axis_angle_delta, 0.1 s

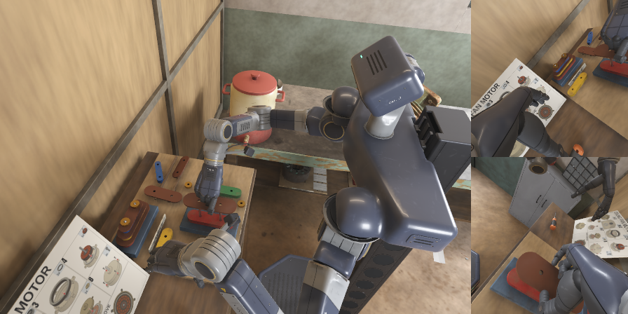R 426 59 134, 0 0 -100, 0 100 0, 33, tips 16 14 111, 16 79 110, 6 45 63, -10 43 57, -22 41 51. L 438 328 216, 0 0 -100, -94 34 0, 96, tips 15 12 123, 21 -106 124, 4 -106 125, -13 -107 122, -28 -104 102. Base. Camera 269 640 912, 12 -72 -69, -98 -20 4

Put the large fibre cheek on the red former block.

right position: -0.1 0.0 -0.2; rotation: -0.57 -0.82 0.01 0.9; gripper: 1.7; thumb: 0.1 2.3 -0.6; index: 0.3 -2.1 -0.7; middle: 0.0 0.0 0.0; ring: 0.0 0.0 0.0; little: 0.0 0.0 0.1
left position: 0.0 0.0 0.0
base: 0.0 0.0 0.0
